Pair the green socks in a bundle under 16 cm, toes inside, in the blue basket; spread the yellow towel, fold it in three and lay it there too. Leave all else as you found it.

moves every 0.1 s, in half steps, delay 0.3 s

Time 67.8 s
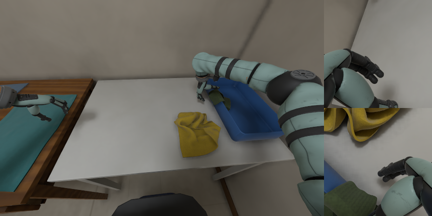C550 R569599360584553507447585495081t512490603i518589604m503589605e584543301 L401585312501600499429500430041t513488605i518434606m503434605e366545226 E494537

R534520506
R538516504
R540508502e506504498
R540502500
R536498498
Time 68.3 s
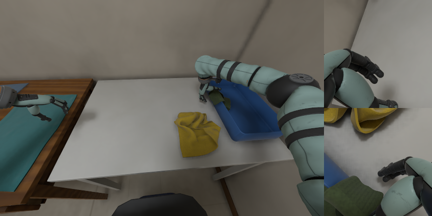C550 R574603361584553507447585495081t512490603i518589604m503589605e586546301 L401585312501600499429500430041t513488605i518434606m503434605e366545226 E494537

R524496499
R512492499t500502501i500499501m500497500
R504490498t500504501i500497501m500495500
R498486496
R496484496t500505501i500495501m500495500
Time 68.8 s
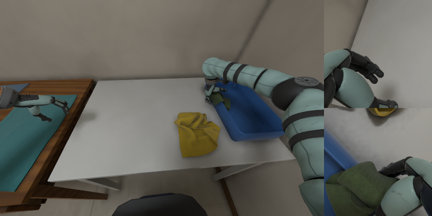C550 R583605363584554507447584495081t512490603i518589604m503589605e589546299 L401586312501600499429500430041t513488605i518434606m503434605e365545227 E494537

R496486496i500498500m500495500
R496486498i500500499m500495500
R498486498t500503500m500495500
R498486496i500503498m500495500
R496486496i500503498m500495500
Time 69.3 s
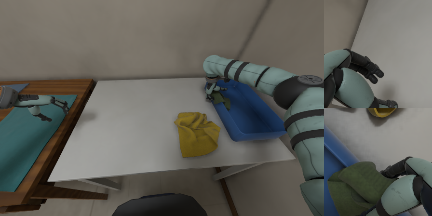C550 R583602363584553507447585495074t512495604i518581607m503583605e589545299 L401586312501600499429500430041t513488605i518434606m503434605e366545227 E494537

R496486498t500501499i500508498m500495500
R496486498t500503500m500495500
R496490496t500504500m500495500
R496494496t500505500m500495500
R496494498m500495500
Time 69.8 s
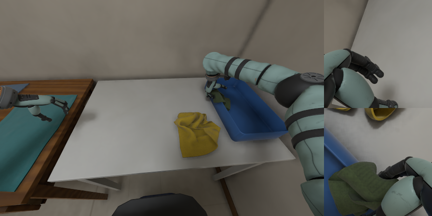C550 R582599363584553507447585495067t512498605i517580607m503575605e589543299 L401586312501600499429500430041t513488605i518434606m503434605e365545227 E494537

R496496498t500504500m500495500
R498498496t500504500m500495500
R498498496t500504500m500495500
R496496496t500504500m500495500
R496496498t500504500m500495500
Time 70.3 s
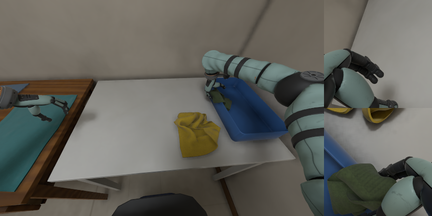C550 R580598363584553507447585496061t513504605i518587605m504568605e588542300 L401586312501600499429500430041t513488605i518434606m503434605e366545227 E494537

R496498498t500504500m500495500
R496498496t500504500m500495500
R496496496t500504500m500495500
R498496498m500495500
R498498498t500503500m500495500
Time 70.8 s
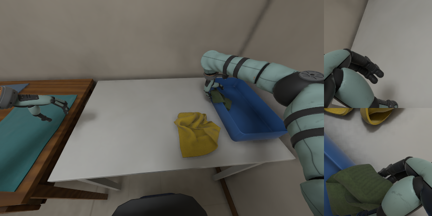C550 R579598363584553507447585495052t513510605i518587605m504560605e588542300 L401586312501600499429500430041t513488605i518434606m503434605e366545227 E494537

R496498496t500503500m500494500
R496496496t500503500m500494500
R496496498t500503500m500494500
R496496498t500504500m500494500
R496496496m500494500
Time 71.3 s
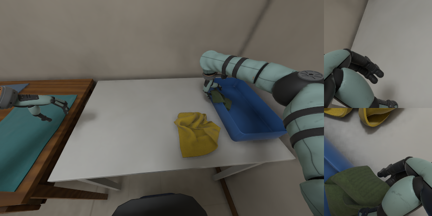C550 R578598362584553507447585495043t513514605i518587605m504553606e587542300 L401586312501600499429500430041t513488605i518434606m503434605e366545227 E494537

R496498496t500504500m500494500
Rt500504500m500494499
R500498498t500504500m500494499
R500496498t500504500
Rt500504500
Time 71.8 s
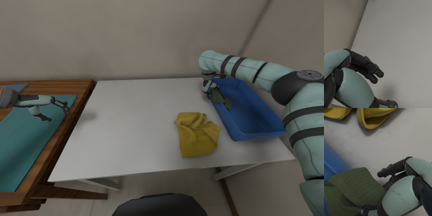C550 R576598362584553507447585495033t513519605i518587605m504543606e586542300 L401586312501600499429500430041t513488605i518434606m503434605e366545227 E494537

Rt500504500
Rt500504500
Rt500504500
Rt500505500
Rt500505500
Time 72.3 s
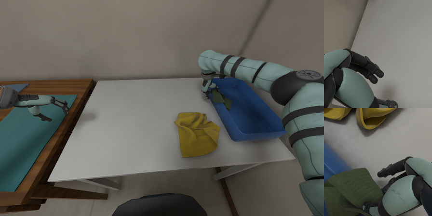C550 R576598362584553507447585495026t513524605i518587605m504538605e586542300 L401586312501600499429500430041t513488605i518434606m503434605e366545227 E494537

Rt500505500m500499500
Rt500506499
Rt500507499
Rt499507499
hold
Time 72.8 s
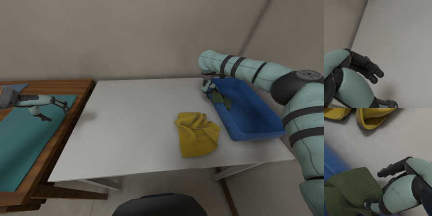C550 R576598362584553507447585495022t513529605i518587605m503539606e586542300 L401586312501600499429500430041t513488605i518434606m503434605e366545227 E494537

Rt499507499
Ri500499501
R504494498500500504500t500512496i500493502m501494497
R512482497505500514500t501519492i500488503m501491495
R522470497509498524500t501521490i500487502m501490494
R532464496511498529500i500490501
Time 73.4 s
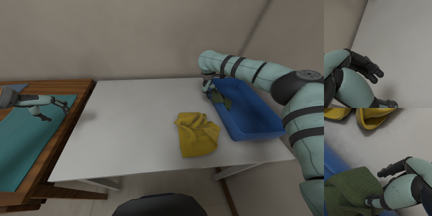C550 R576598362584553507447585495018t514533606i518587605m503541607e586542300 L401586312501600499429500430041t513488605i518434606m503434605e366545227 E494537

R540470498512498533500t498511495
R550484500512498535500t498505497
R554494501512498535500m500496498
R550498502510498532500
R540498500507500522500
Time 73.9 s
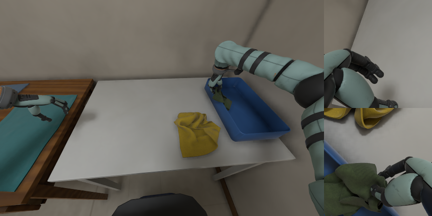C550 R582592363570570513429571500000t517550599i517572608m504535603e598540294 L401586312501600500429500430041t513488605i518434606m503434605e365545227 E494537

R520498499504500510500t494503499m499496498
hold
hold
hold
hold
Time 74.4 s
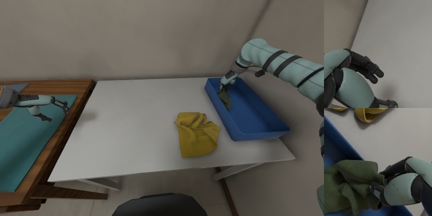C550 R592592364551584519414551503000t521550598i517572608m505535604e607542288 L401585312500600499429500430041t513488605i518434606m503434605e365545227 E494537

hold
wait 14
R512502499502500504500
R528508503506498508500
R544516506511498512500
R555522509513498515500
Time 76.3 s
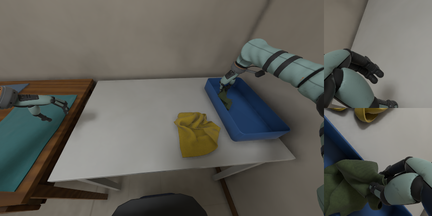C550 R592592364551584519414552503000t521550599i517572608m505535604e607542288 L401586312501600499429500430041t513488605i518434606m503434605e365545227 E494537

R555530511513498515500
R551536512513498513500
R543540512511496514500
R535540510511498512500
R522530505508500508500
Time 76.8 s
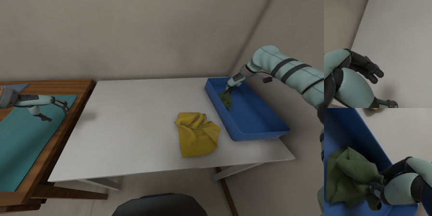C550 R604599368539588527408539506000t521550599i517572608m505535604e610549285 L401586312501600500429500430041t513488605i518434606m503434605e365545227 E494537

R514520501504500504500
hold
R500500498502500500500
hold
hold
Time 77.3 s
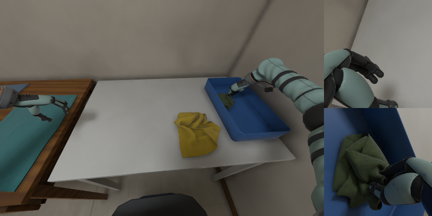C550 R611609371531589533405531507000t521551599i517572608m505535604e609555286 L401585312500600500429500430041t513488605i518434606m503434605e365545227 E494537

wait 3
R498496496
hold
R500496498
hold
hold
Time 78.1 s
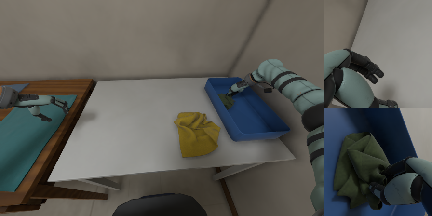C550 R611608371531589534405531507000t521551599i517572608m505535604e609555286 L401586312501600499429500430041t513488605i518434606m503434605e365545227 E494537

hold
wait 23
R492486494498500496500
R484474493494500494500
R471458489490500490500e494468508
R459448488485500487500
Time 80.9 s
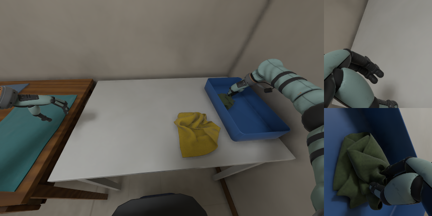C550 R611608371531589534405531507000t521550599i517572608m505535604e609555286 L401586312501600499429500430041t513488605i518434606m503434605e365545227 E494537

R449446486483500483500
R441454487481502481500
R437464487481502481500
R431474485481502483500
R431486487481502483500
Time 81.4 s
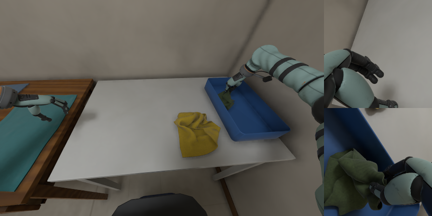C550 R599595367545587521411546502000t521550599i517572608m505535604e607545288 L401585312500600499429500430041t513488605i518434606m503434605e365545227 E494537

R433496489483500483500
R439506489485500487500
R447512489490502490500
R460518492494500494500
R472518493t494502498
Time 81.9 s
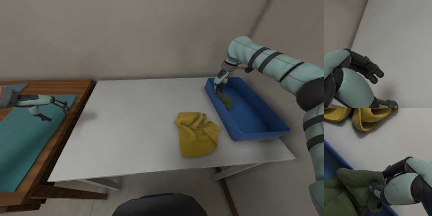C550 R583593364558581509419559495000t521550599i517572608m505535604e599542294 L401585312500600499429500430041t513488605i518434606m503434605e365545227 E494537

R482512495t493488505i500504500m498509503
R492506496t492461508i500512498m499529506
R498500496t493446506i500516497m500552503
R498498496t495445499i500513497m499550498
Rt498467496m499530496
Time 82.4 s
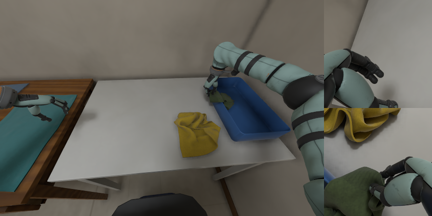C550 R574597362562578506422562493006t517540603i518576607m504542606e593544297 L401585312501600499429500430041t513488605i518434606m503434605e365545227 E494537

R498498498t499486497
Rt500497499
hold
R498496496
hold
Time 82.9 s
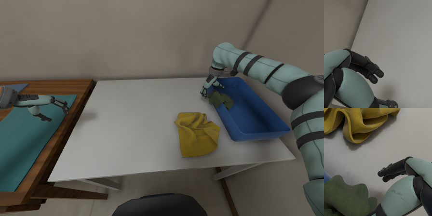C550 R573597362562579506422562493081t512489603i518589604m503590605e593544297 L401585312501600499429500430041t513488605i518434606m503434605e365545227 E494537

R498498498
R498498498
R494496496e490494506
R486494497
R474492495
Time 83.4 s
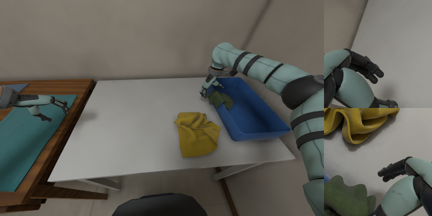C550 R573597362561579506422562493081t513489603i518589604m503590605e593544297 L401585312501600499429500430041t513488605i518434606m503434605e365545227 E494537

R468488496
R476472497
R494456496
R518440497
R540432498502500504500
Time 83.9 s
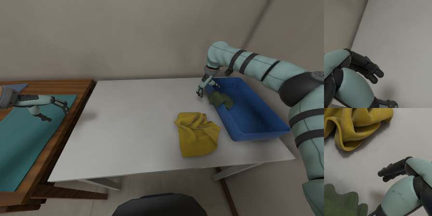C550 R567595361562579506422562493081t513489603i518589604m503590605e591542298 L401586312501600499429500430041t513488605i518434606m503434605e365545227 E494537

R562450499504500508500
R580472502509500512500
R598492503513498515500
R608506503515498517500
R612512501515498517500
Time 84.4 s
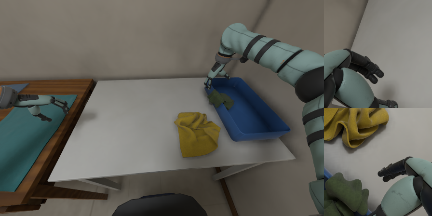C550 R576582362558581508419559494081t513489603i518589604m503590605e594536296 L401586312501600500429500430041t513488605i518434606m503434605e366545227 E494537

R608514501515498517500
R596522503513498515500
R582532504511498512500
R566542505508500508500
R552546506506500506500
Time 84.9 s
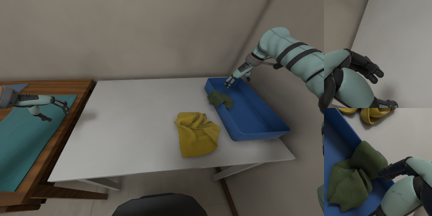C550 R607586365541589520409542499081t513489603i518589604m503590605e607542288 L401585312501600500429500430041t513488605i518434606m503434605e365545227 E494537

R538536502506500504500
R524524499504500502500
R510510498
hold
hold
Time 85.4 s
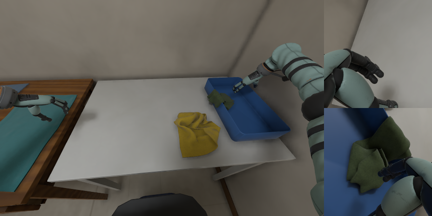C550 R620596367536590525407536501081t513489603i518589604m503590605e605548289 L401585312500600499429500430041t513488605i518434606m503434605e365545227 E494537

R498496496500500500500
hold
R496498498502500502500t500504501i500495501m500494500
R492502498504498504500t500510501i500489501m500489500
R488506497504498510500t500511501i500488501m500488500
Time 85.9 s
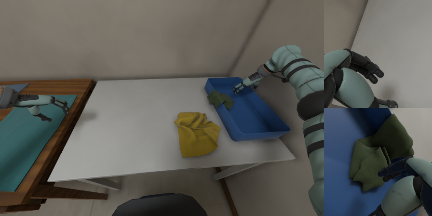C550 R621597368535590525407536501081t513489603i518589604m503590605e603549291 L401585312500600499429500430041t513488605i518434606m503434605e365545227 E494537

R482510497509498516500t500514501i500489500m500488500
R478512497511498518500t500512500i500490500m500488500
R478514497511496518500t500505500i500499500m500496500
R478514497511496518500t500505500i500498500m500499500
R476514497511496520500t500501500i500499500m500498500
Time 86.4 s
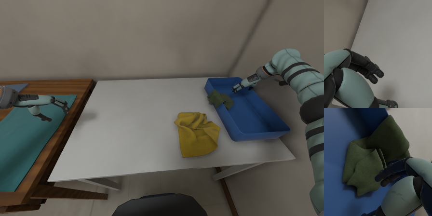C550 R617600368527591530404528501059t513503605i517574606m503575605e606551289 L401586312501600499429500430041t513488605i518434606m503434605e365545227 E494537

R476514497511496520500t500504500i500497500m500495500
R476514499511496520500i500496500e502532492
R476514499511496520500t500503500i500496500e500536492
R476516497511496518500t500501500i500499500e500538492
R478516497511498518500t500506499i500497499m500497499e496538494
